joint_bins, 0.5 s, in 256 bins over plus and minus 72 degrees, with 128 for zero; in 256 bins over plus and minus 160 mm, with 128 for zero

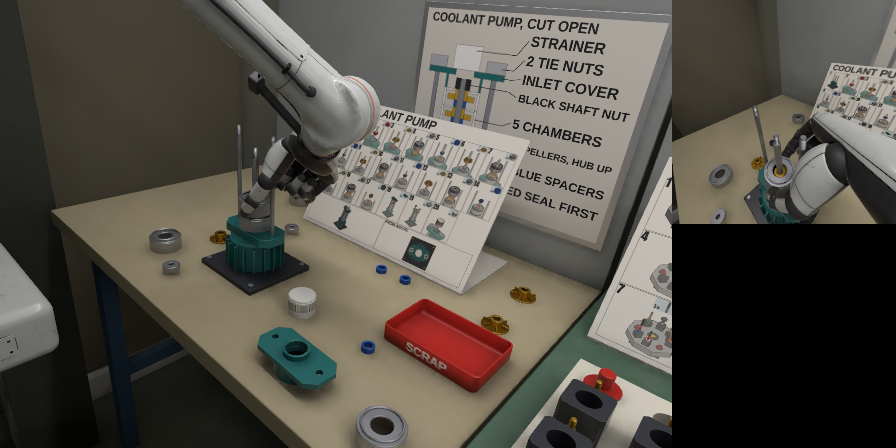R joints 34 26 104 26 87 -102, 534 -85 140, -29 52 -81, 87 49 0, 33, tips 21 29 176, 22 104 178, 9 64 89, -14 61 80, -31 59 72. Torso joints 437. Base. Camera 46 -711 457, 68 61 -41, 69 -72 7

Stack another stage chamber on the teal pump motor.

128 128 128 128 128 128 34 128 121 129 127 134 129 128 128 128 128 128 128 128 128 128 128 128 128 128
